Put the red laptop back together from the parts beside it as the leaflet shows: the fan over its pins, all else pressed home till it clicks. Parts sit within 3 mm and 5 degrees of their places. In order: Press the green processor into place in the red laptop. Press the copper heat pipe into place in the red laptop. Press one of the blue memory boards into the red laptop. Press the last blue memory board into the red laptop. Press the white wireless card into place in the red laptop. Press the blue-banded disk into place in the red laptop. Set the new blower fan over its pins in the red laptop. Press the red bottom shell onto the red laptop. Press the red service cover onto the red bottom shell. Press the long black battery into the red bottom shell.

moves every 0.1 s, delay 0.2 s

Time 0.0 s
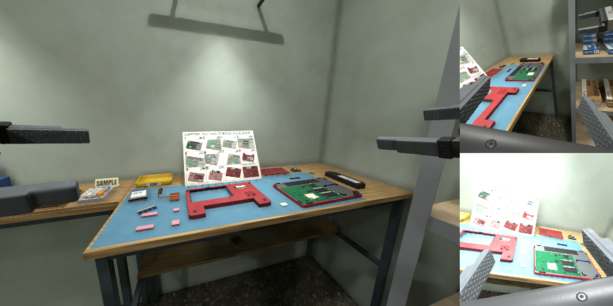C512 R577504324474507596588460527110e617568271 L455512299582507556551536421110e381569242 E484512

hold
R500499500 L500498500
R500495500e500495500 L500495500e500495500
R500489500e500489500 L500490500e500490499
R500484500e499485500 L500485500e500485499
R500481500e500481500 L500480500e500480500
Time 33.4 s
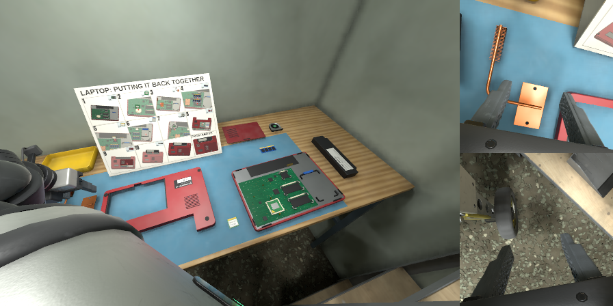C547 R552716180512599510594492467060e531591167 L386614314490594531595500530061e381507251 E528547

L501523500
L501514500
L500507499
hold
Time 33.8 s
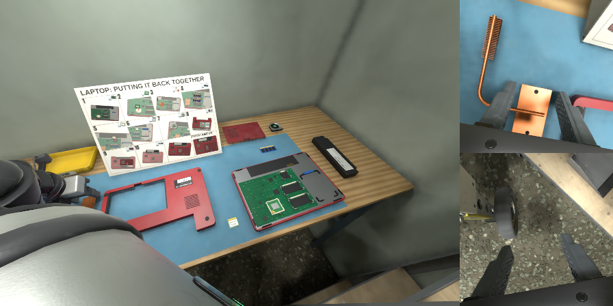C547 R553715180512599510594492467060e531591167 L386622314490594532596500529050e379513253 E528547

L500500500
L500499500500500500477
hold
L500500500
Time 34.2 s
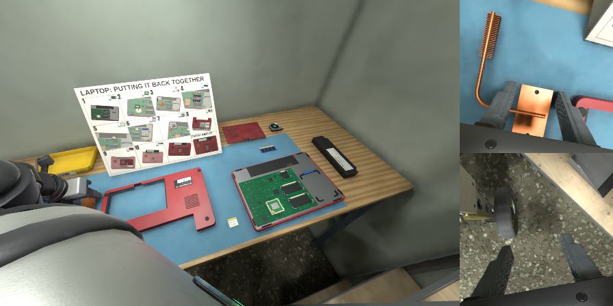C547 R552716180512599510594492467060e531591167 L386623314490594532596500529050e379515253 E528547

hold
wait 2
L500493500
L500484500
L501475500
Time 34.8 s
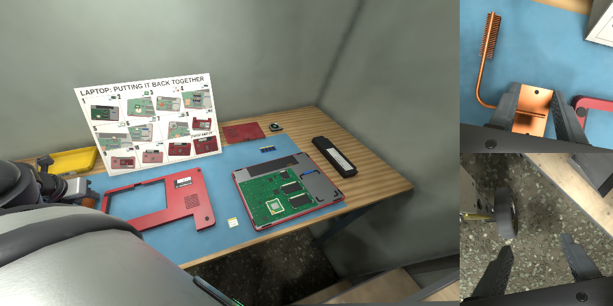C547 R552716180512599510594492467060e531591167 L386623314490594531596500529039e379515253 E528547

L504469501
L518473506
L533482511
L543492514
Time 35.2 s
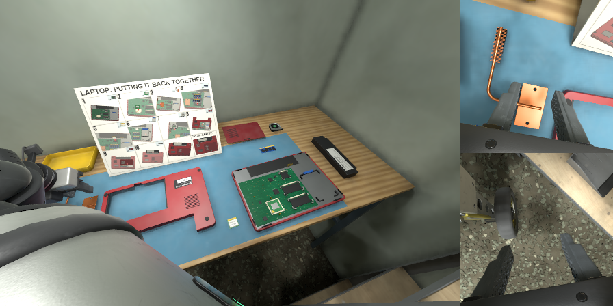C547 R552716180512599510594492467060e531591167 L387611314490594531596501530040e381506251 E528547

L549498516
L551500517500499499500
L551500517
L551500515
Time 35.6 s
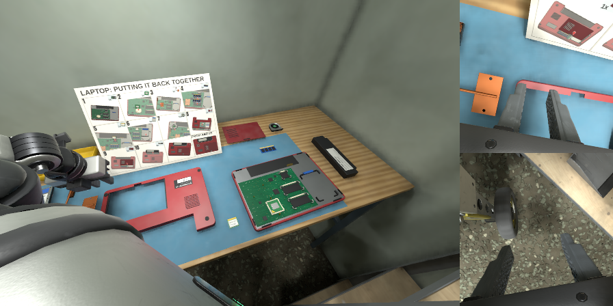C547 R552716180512599510594492467060e531591167 L407608320490594532596500530027e380511255 E528547

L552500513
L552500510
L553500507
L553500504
